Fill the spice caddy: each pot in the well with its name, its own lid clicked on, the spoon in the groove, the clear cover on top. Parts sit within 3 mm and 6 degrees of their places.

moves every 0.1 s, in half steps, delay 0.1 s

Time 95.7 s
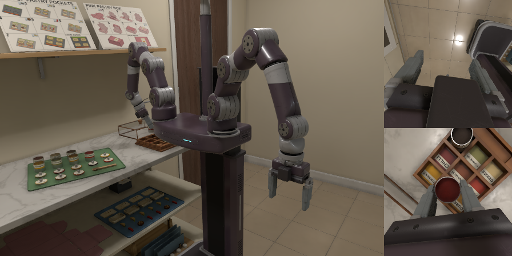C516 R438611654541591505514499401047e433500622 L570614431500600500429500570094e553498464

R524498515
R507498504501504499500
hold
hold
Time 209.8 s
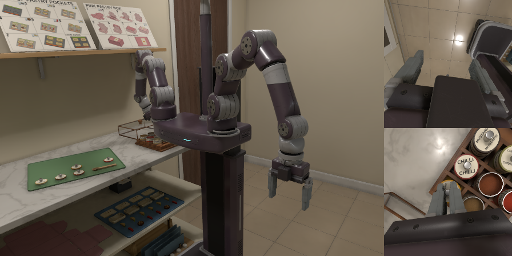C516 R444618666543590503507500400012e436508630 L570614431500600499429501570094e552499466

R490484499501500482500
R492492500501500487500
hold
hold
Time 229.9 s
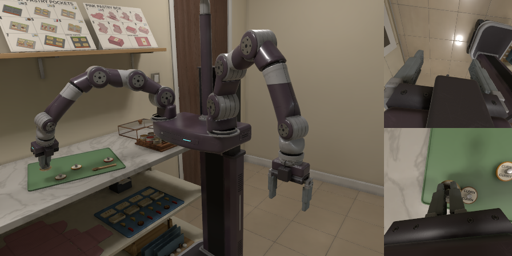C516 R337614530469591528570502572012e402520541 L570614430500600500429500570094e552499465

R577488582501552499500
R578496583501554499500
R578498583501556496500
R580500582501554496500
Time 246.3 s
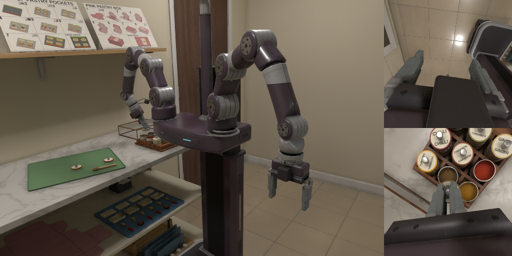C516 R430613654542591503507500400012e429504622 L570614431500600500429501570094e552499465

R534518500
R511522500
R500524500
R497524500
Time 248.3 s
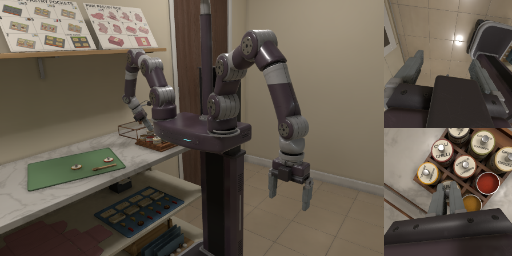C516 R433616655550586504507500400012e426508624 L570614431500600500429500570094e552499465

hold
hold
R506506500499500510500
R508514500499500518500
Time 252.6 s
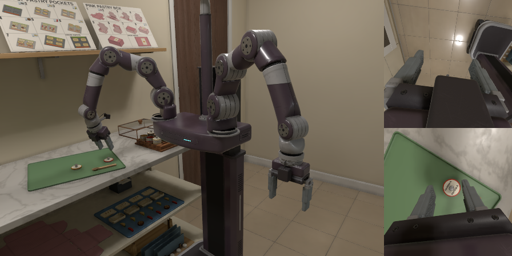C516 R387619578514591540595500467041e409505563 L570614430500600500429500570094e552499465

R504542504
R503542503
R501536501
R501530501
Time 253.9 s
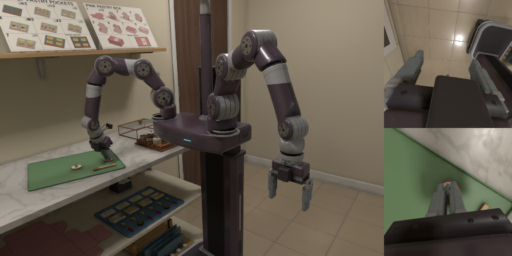C516 R388630578513591540595500468012e404514562 L570614430500600500429500570094e552499465

R503456506500504500500
R511436520500510500500
R524432535500522500500
R531442548501530499500
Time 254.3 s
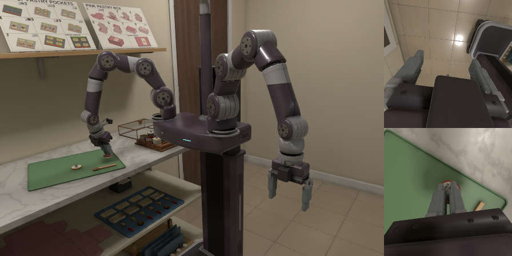C516 R389620581515591539593501463012e410504566 L570614430500600500429500570094e552499465

R534462556501534499500
R536482561501536499500
R537492562501536499500
R538498561501536499500
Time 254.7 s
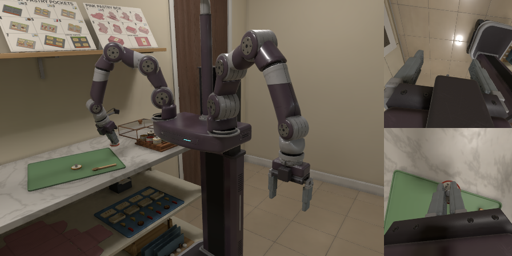C516 R397613593525591534580500440012e413499576 L570614430500600500429500570094e552499465

R537498559500536500500
R537498559500536500500
R538498561501536499500
R537500559501536499500
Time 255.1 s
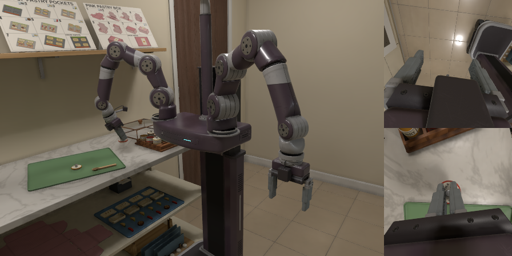C516 R406613606534591525560499420012e415499588 L570614430500600500429500570094e552499465

R536500558503536500500
R536500558503536500500
R536498558501536499500
R536498558501536499500
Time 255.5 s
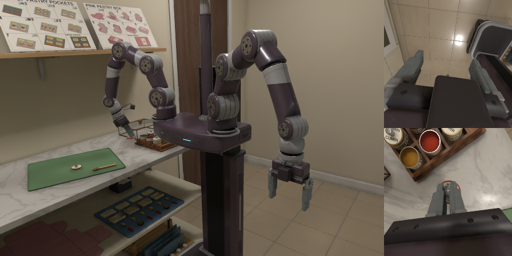C516 R414613619539591515536500407012e419499599 L570614430500600500429500570094e552499465

R536500558501536499500
R530500552501532499500
R523500539503524500500
R514498525503514500500
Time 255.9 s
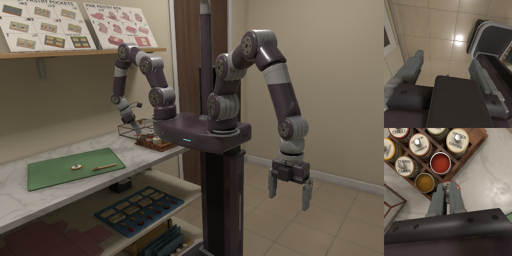C516 R421613631542591504511500401012e423500609 L570614431500600500429500570094e552499465

R506498511500506500500
hold
hold
hold
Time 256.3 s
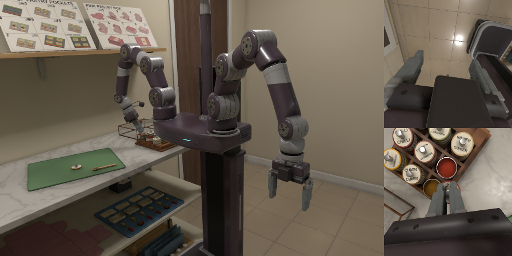C516 R422613633542591503507500400012e423501610 L570614430500600500429500570094e552499465

hold
R501500499
R500500497
hold
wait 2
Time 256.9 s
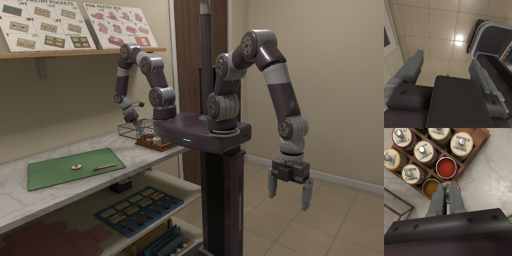C516 R422613633542591503507500400012e423501610 L570614430500600500429500570094e552499465

R527498501
R554500503
R561504504501500499500
R555508504
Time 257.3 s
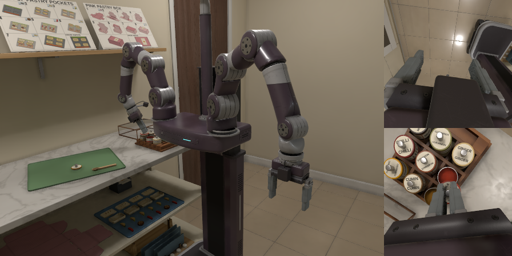C516 R431614633542591503506500400012e428499611 L570614430500600500429501570094e552499465

R533516501
R510522499
R500524500
R500524500
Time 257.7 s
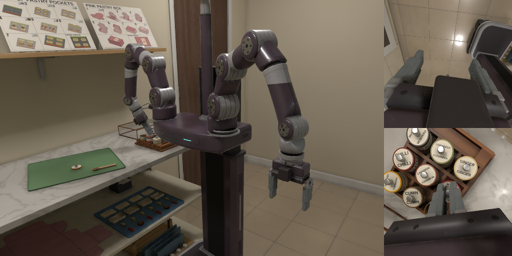C516 R436618633543590503507500400012e428502614 L570614430500600500429500570094e552499465

R500522500
R500526500
R500526500
R497500503
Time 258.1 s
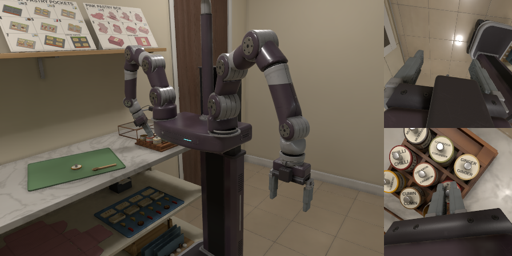C516 R436620633543590504507501400012e427503615 L571615430500600500429500570094e552499465

R497500503499500499500
hold
hold
hold
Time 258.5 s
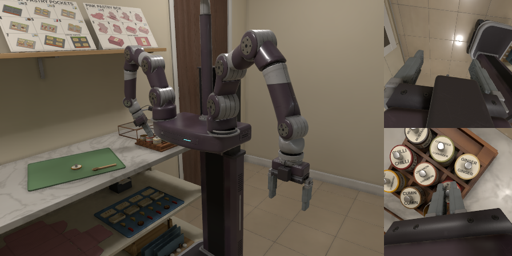C516 R436620634543590503506501400012e427503614 L570614430500600500429500570094e552499465

R499490499500500503500
R499480499499500501500
R496480499500500492500
R490486499501500482500
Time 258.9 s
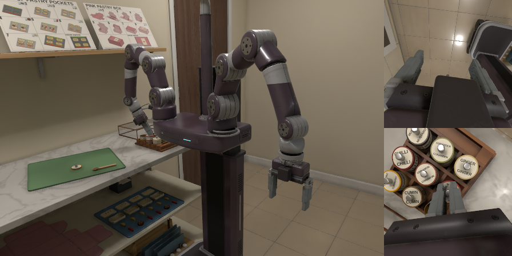C516 R435617633545589503507500400012e427501613 L570614431500600500429500570094e552499465

R492492500501500484500
hold
hold
hold
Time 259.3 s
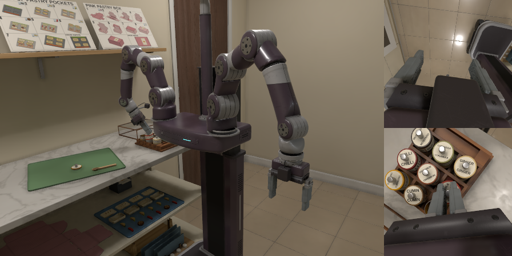C516 R434616633551586504506500400012e424503613 L570614430500600500429501570094e552499465

hold
R504508499500500511500
R508516500499500521500
R507514501
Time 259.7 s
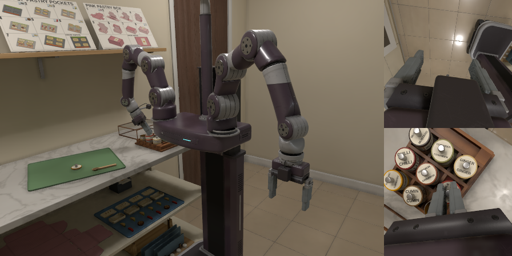C516 R435618634543590503506501400012e427502613 L570614430500600500429501570094e552499465

R503510500499500504500
R497506500
R497502500500500500512
R500500500
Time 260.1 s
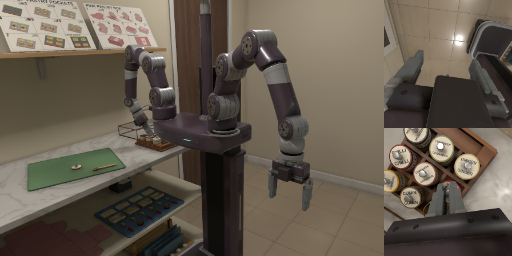C516 R435619634542591503507500400023e428502614 L570614431500600500429501570094e552499465

hold
hold
R499496499
R491474492500496500500
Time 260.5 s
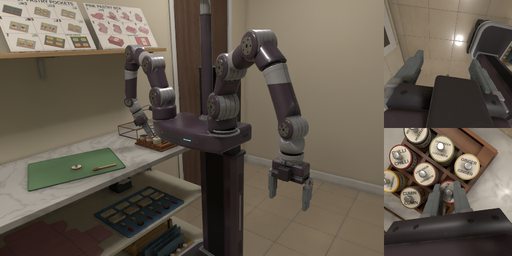C516 R435619634542591503507500400024e428502614 L570614431500600500429500570094e552499465

R482450482500488500503
R459452462500476500500
R439464442500464500504
R426480432499456499500
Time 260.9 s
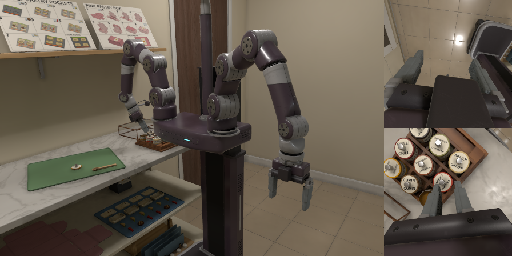C516 R427609626540591511524501403031e427495602 L570614431500600500429501570094e552499465

R423494430499454499503
R422502428497454500500
R422502428497454500503
R420500427499454501500
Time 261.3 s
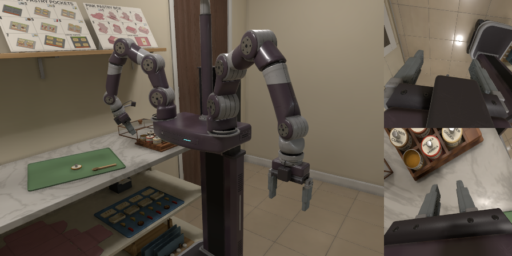C516 R409609610535590525557501418037e419495588 L570614430500600500429501570094e552499465

R420500427499452501503
R419502428497452500500
R419502425497454500504
R419502425497454503500
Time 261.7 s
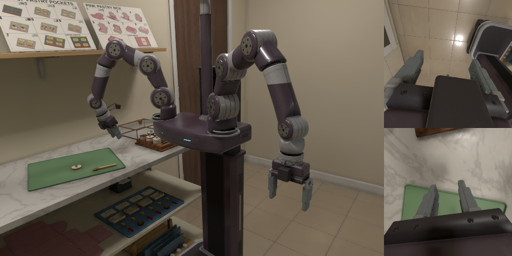C516 R392609593524590535582500443044e413498575 L570614430500600500429501570094e552499465

R419500425497452503503
R419500425497452500500
R418502424497452500503
R416502425499454501500
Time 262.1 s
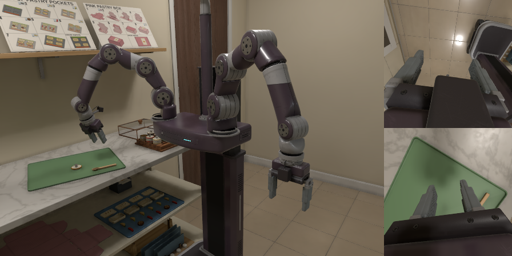C516 R374609577510591541597500476050e409503563 L570614430500600500429500570094e552499465

R419504425499454501503
R422520428499454501500
R430536437499458501500
R453546456499472501500
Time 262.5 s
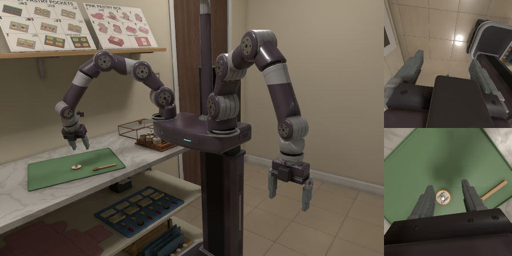C516 R357613561497591542600499509053e403512554 L570614430500600500429500570094e552499465

R476546479499486501500
R493530493
R500510500
R501500501499498501500
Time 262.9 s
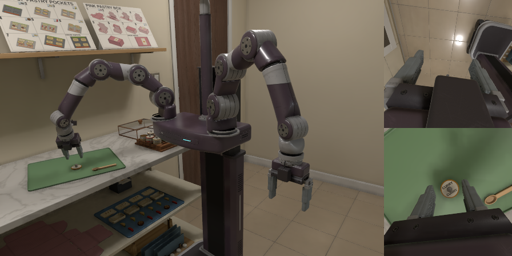C516 R353620558494591542599500515053e401517552 L570614430500600500429500570094e552499465

hold
R499502501499500501488
R499522504
R499540504501498501488
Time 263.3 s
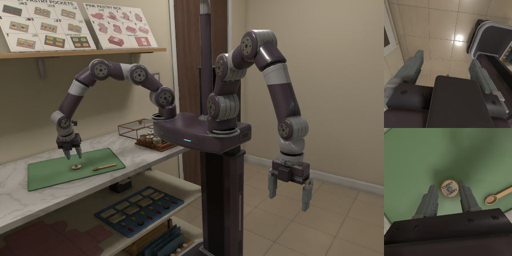C516 R353622558493591541599500515041e400518552 L570614430500600500429500570094e552499465

R499546504
R500540503
R501524501
R501506501
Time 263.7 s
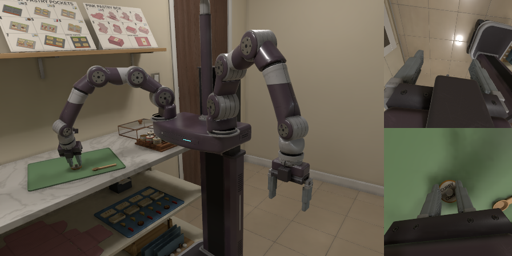C516 R353630558493591542599500516030e398525550 L570614430500600500429500570094e552499465

hold
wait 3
R500498503
R501498504
hold
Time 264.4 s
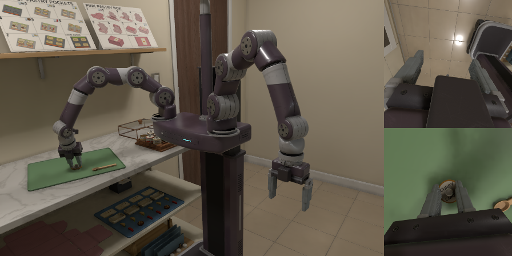C516 R353630558492591542599501516030e398524551 L570614430500600500429500570094e552499465

hold
hold
R501498501500500500470
hold
R500498503
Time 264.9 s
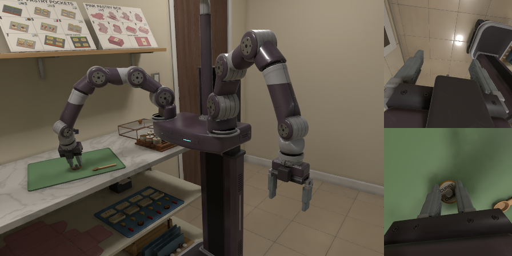C516 R353630558493591542599501516012e398524551 L570614430500600500429500570094e552499465

hold
R501484504499502499500
R504458504499504499500
R513438516500508500500
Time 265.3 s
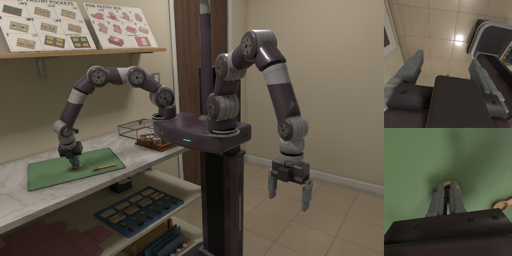C516 R353628559493591541599500515012e399521552 L570614430500600500429500570094e552499465

R523428534501518499500
R534438554500528497500
R547458572500538497500
R556478583501546499500
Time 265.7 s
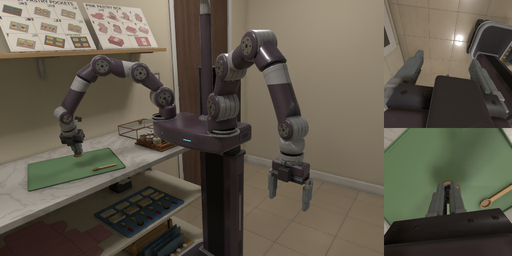C516 R359614567500591541600500499012e403510559 L570614430500600500429500570094e552499465

R560490587501548499500
R561496589501548499500
R560500587501548499500
R558500586501548499500
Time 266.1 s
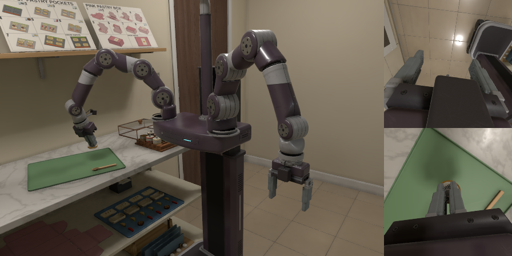C516 R372612586515591539593500464012e405505571 L570614430500600500429500570094e552499465

R558498586501548499500
R558498586501548499500
R561500586501548499500
R560500585501548499500
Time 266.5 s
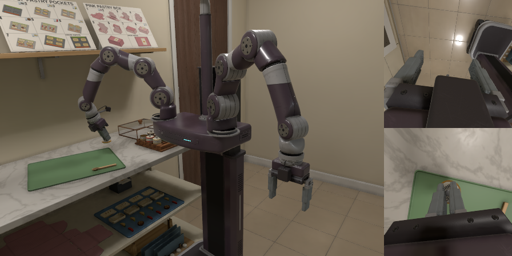C516 R385612605528591530574500433012e408503585 L570614430500600500429500570094e552499465

R557500585501548499500
R557498585503548500500
R556498583503548500500
R556500583501548499500
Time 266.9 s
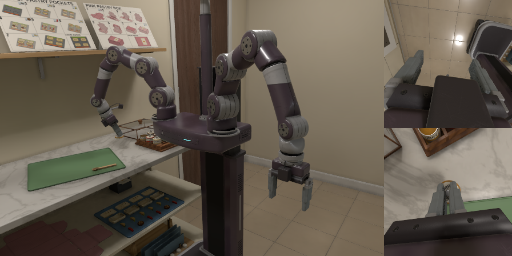C516 R398612623537591518544500410012e412503600 L570614430500600500429500570094e552499465

R554500582501546499500
R548500571501540499500
R538500555501532499500
R524500535501520499500
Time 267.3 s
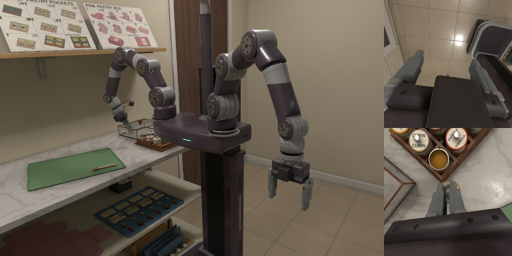C516 R409612640542591505513499401012e418505613 L570614431500600500429500570094e552499465

R509498514
R501500501500502500500
hold
hold
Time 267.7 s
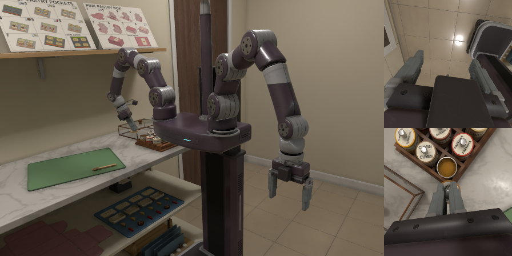C516 R411612643542591502507499400012e418506615 L570614430500600500429500570094e552499465

hold
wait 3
R528500500503500500500
R555502501
R562506503
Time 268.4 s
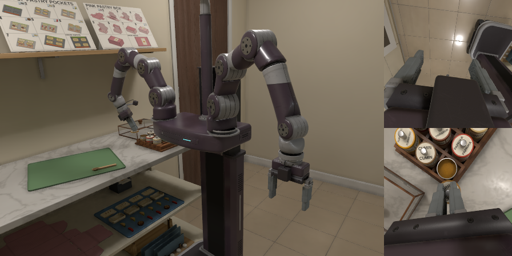C516 R415613643542591503507501400012e421504615 L570614431500600500429501570094e552499465

R555512501
R534518500
R510522501
R500524500
